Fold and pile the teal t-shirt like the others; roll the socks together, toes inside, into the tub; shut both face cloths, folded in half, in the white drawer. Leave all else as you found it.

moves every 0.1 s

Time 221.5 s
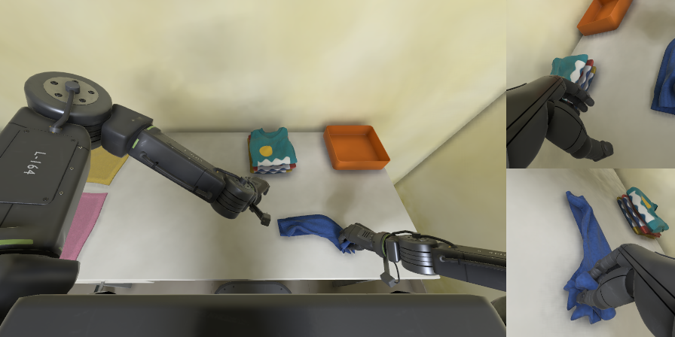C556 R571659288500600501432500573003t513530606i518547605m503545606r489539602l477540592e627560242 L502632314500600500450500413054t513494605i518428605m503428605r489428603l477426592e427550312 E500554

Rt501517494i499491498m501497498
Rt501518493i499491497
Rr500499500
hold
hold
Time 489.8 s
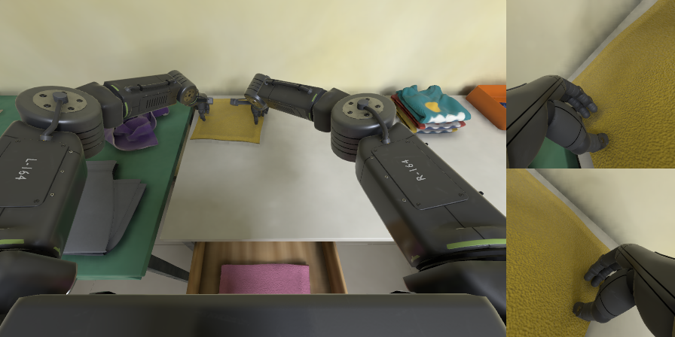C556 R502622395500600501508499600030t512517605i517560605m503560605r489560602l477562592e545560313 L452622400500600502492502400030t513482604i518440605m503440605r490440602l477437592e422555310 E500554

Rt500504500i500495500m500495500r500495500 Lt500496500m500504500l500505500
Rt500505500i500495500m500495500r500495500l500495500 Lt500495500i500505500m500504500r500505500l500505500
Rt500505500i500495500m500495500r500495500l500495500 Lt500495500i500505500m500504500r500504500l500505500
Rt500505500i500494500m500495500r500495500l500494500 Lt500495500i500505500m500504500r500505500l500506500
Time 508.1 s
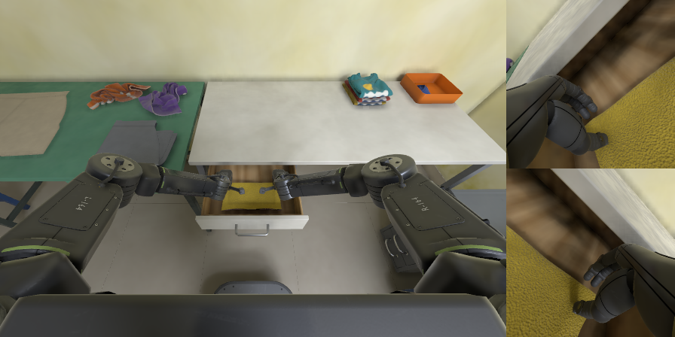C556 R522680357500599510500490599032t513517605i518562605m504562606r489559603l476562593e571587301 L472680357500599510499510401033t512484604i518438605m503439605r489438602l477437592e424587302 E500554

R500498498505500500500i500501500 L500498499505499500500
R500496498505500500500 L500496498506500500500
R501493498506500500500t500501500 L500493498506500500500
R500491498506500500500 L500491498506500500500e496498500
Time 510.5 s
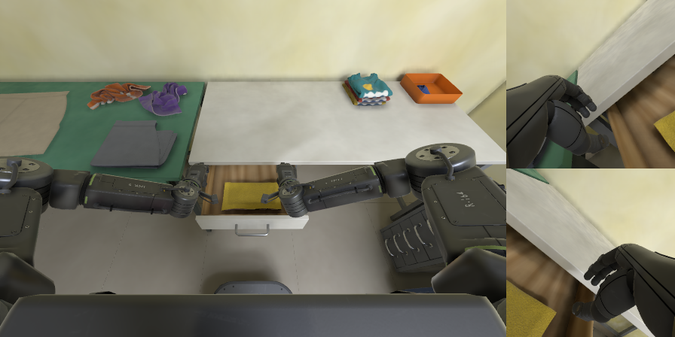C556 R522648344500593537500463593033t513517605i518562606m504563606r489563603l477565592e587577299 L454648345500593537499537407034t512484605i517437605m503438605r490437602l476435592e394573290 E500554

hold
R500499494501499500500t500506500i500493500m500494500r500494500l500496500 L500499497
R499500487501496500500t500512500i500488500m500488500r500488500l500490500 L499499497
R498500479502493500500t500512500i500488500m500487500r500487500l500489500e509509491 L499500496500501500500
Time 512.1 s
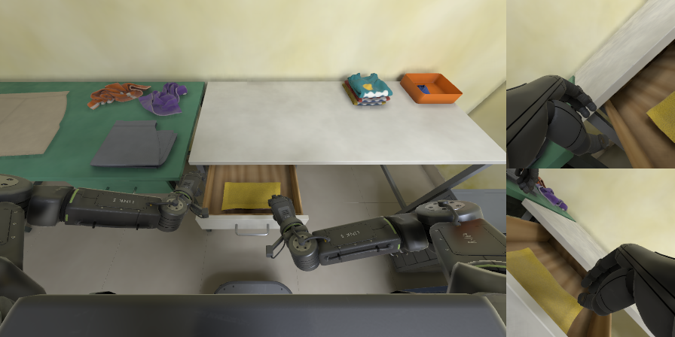C556 R513650314486587547476451584007t512529604i517549605m504549605r489550602l477551592e597596280 L452649336504592540491540409034t512484605i517437605m503438605r490437602l476435592e388575283 E500554

R483507467506494502500e495527474 L496501488501503500500
R483509470507495502500e493527474 L496501488501504500500
R483510473507496503500e491526474 L496501488501504499500
R484511479507498503500e490525474 L496501488501504499500
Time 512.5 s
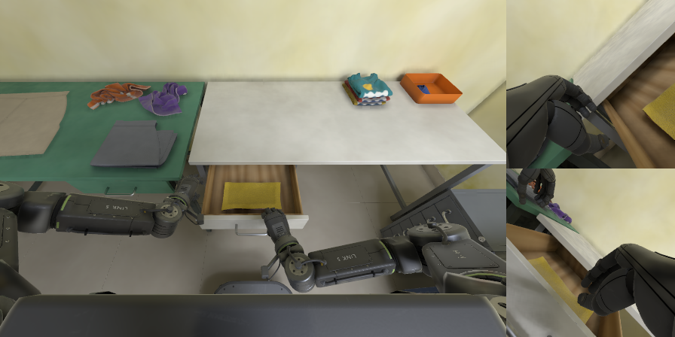C556 R508653305482583552473444578007t512529604i517549605m504549605r489550602l477551592e595605272 L450649333506591541488541410034t512484605i517437605m503438605r490437602l476435592e386574280 E500554

R485512485507499503500e489523475 L496501488501503500500
R487515489507500503500e487523475 L496500488501503500500
R488517492507502502500e485523475 L496501489501503500500
R489520493507504502500e482523474 L497501489501503500500e492503487
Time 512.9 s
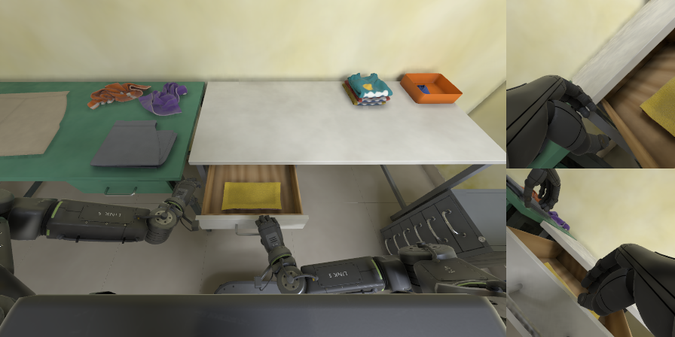C556 R503657302480578559475438574007t512529604i517549605m504549605r489550602l477551592e591612263 L449650329507591542484542411034t512484605i517437605m503438605r490437602l476435592e383574277 E500554

R489521495507505502500e479522473 L497501489501503500500e492504485
R490522496507506502500e478521473 L496500489501503500500
R491521496506506502500e478519474 L497500490501503500500
R493518497505506502500e480516477 L497500491501503500500
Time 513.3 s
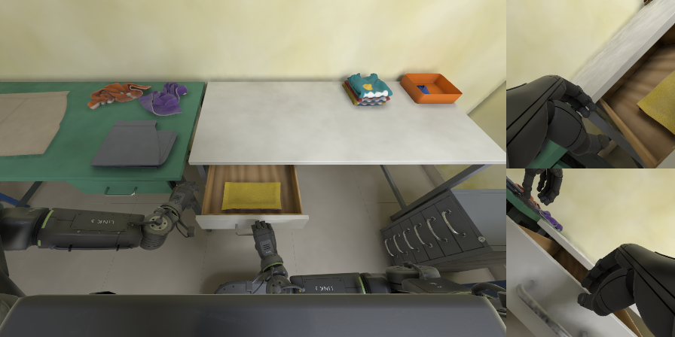C556 R500664301482573566481432571007t512529604i517549605m504549605r489550602l477551592e584620255 L448650326509590542481543412034t512484605i517437605m503438605r490437602l476435592e381575273 E500554

R494516499504505501500e482513481 L498501492
R495513502503505501500e483510485 L498501492501503500500
R496512505503504501500e484509489 L498500492
R496510507502504501500e485507491 L498500493
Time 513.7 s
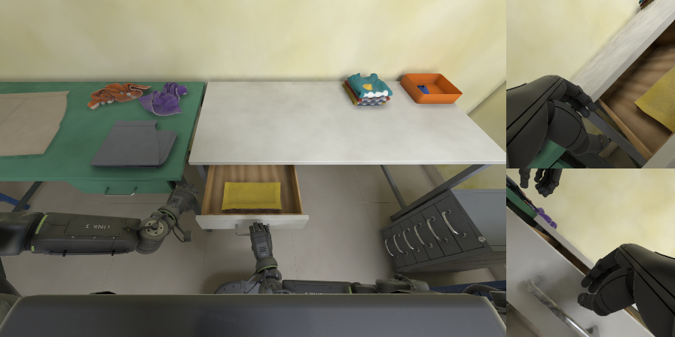C556 R498669302485570570486429569007t512529604i517549605m504549605r489550602l477551592e578623249 L447650324510590543479544413034t512484605i517437605m503438605r490437602l476435592e380575271 E500554

R497509508502504500500e486506492 L498500494500502500500
R498507507501504500500e488505494 L499500495
hold
hold
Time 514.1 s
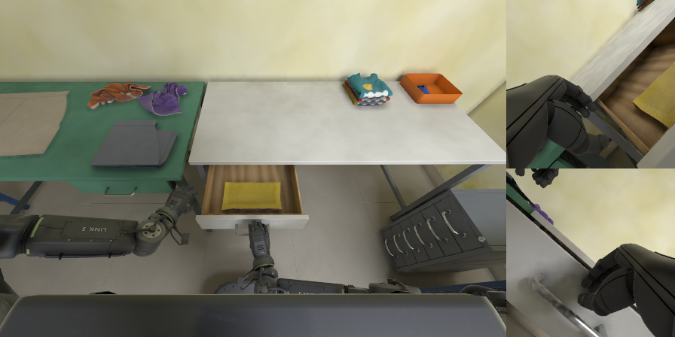C556 R497671305488569571488428568007t512529604i517549605m504549605r489550602l477551592e574625247 L446651322510590542478544413034t512484605i517437605m503438605r490437602l476435592e379574270 E500554

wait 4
R501500500 L502499500
hold
hold
hold
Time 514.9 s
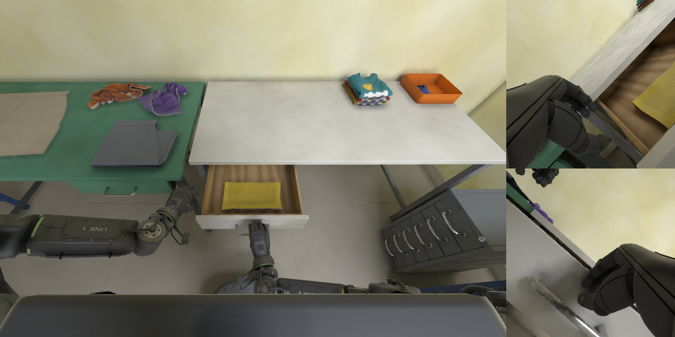C556 R497671305488569571488428568007t512529604i517549605m504549605r489550602l477551592e574625247 L447650323510590542478544413034t512484605i517437605m503438605r490437602l476435592e379574270 E500554

hold
R500499501
R500499503e499501496
R500499505e498501494
R501500507e498501494
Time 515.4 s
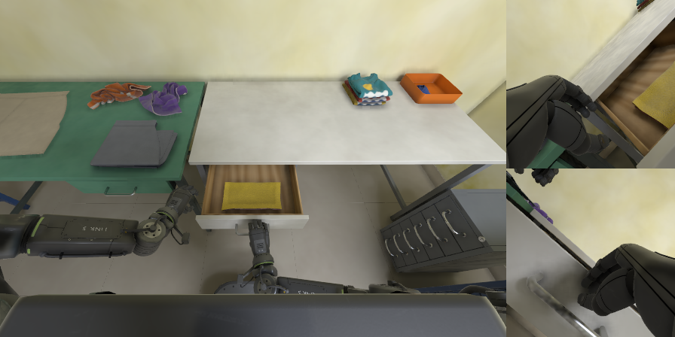C556 R497671306488570571488428569007t512529604i517549605m504549605r489550602l477551592e573626246 L447650323510590542478544413034t512484605i517437605m503438605r490437602l476435592e379574270 E500554

R501500509
R501500511
R501500514
R501500518500501500500m499504502r500501500
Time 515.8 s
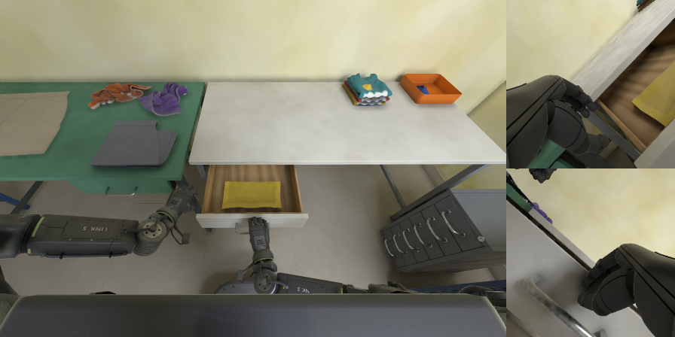C555 R497671310488569571488428568006t512529604i517549605m504546603r489548602l477551592e573626247 L447651323510590543478544413034t512484605i517437605m503438605r490437602l476435592e379575271 E500554

R501500521m499505503r500502500
R501501523
R501501524m499506503
R501500525m499507503r500503501
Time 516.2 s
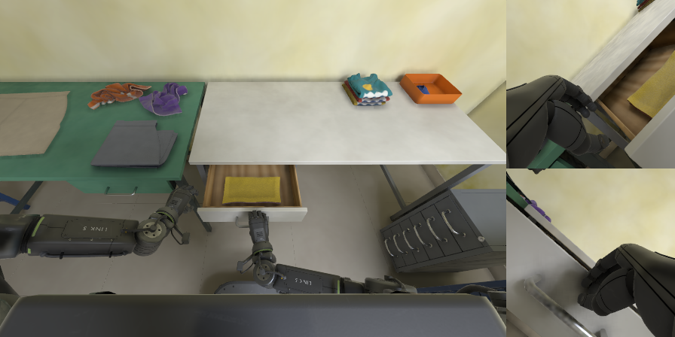C556 R497671316489569571489428568006t512529604i517549605m503546604r490549602l477551592e571626250 L447651323510590542478544413034t512484605i517437605m503438605r490437602l476435592e380575270 E500554

R501500526499501500500m499507503
R501500527m499508503
R502500528
R502500529500501501500m499508502
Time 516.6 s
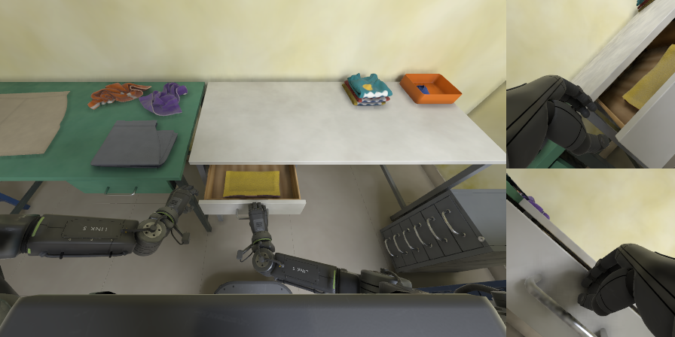C556 R497671324489569571489428569006t512529604i517549605m503547605r490550602l477551592e570626253 L447651323510590542478544413034t512484605i517437605m503438605r490437602l476435592e380575270 E500554

R502500530m499509502
R502500531500501500500
R502500531m499509503
R502499531500501500500m499509503
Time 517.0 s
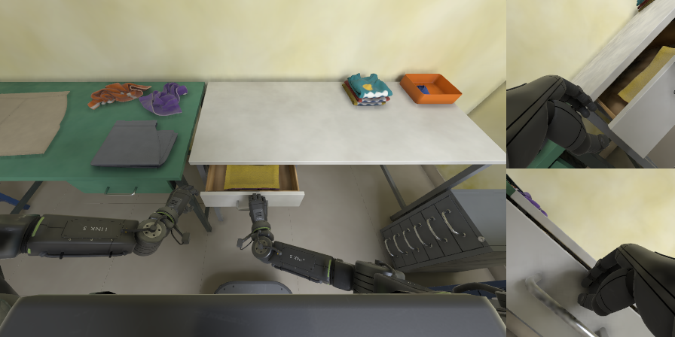C556 R497671333490569571490428568007t512529604i517549605m503548605r490551602l477551592e567625257 L447651323510590542478544413034t512484605i517437605m503438605r490437602l476435592e380574270 E500554

R502499530
R502499531500502501500m499510503
R502499531r500499500e490495519
R502499531
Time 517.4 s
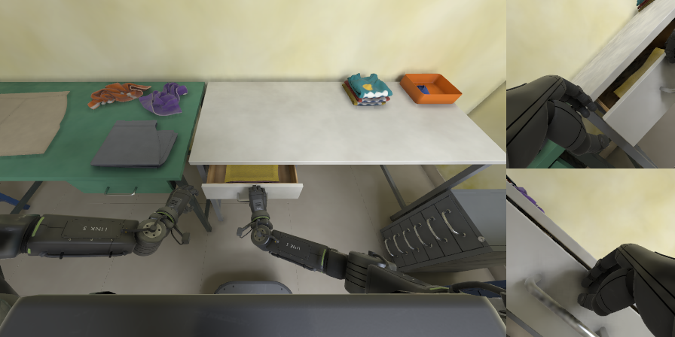C556 R497671342490569572491428568007t512529604i517549605m503548605r490551602l477551592e564624262 L447651323510590542478544413034t512484605i517437605m503438605r490437602l476435592e380574270 E500554

R502499530499501500500
R502499529e490493521
R502499529500501500500m500511503e490492521
R502499528500501500500
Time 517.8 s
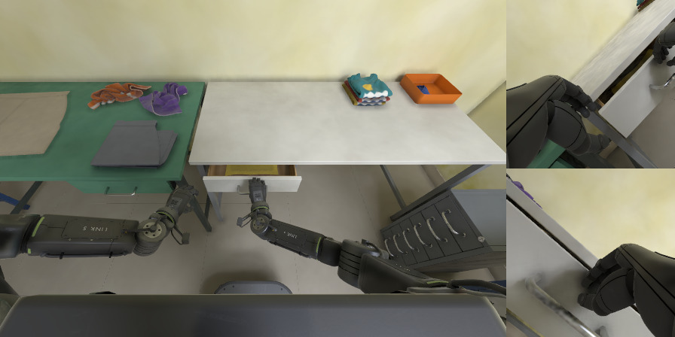C556 R497671350491569571491428569007t512529604i517549605m503548605r490550602l477551592e561622268 L447651323510590542478544413034t512484605i517437605m503438605r490437602l476435592e380575270 E500554

R502499528m499511503
R501499526m499511504
R501499525500501500500
R502498523
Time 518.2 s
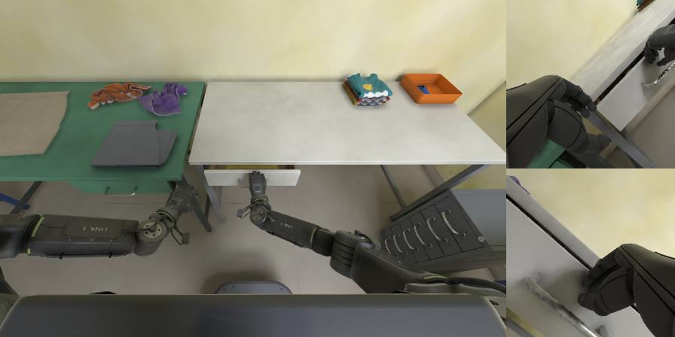C556 R497672359492569572492428569008t512529604i517549605m503550606r490550602l477551592e557620273 L447651323510590542478544413034t512484605i517437605m503438605r490437602l476435592e380574270 E500554

R502498522m499509503
R502498520500501500500
R502498519m499509502
R502498517m499509502
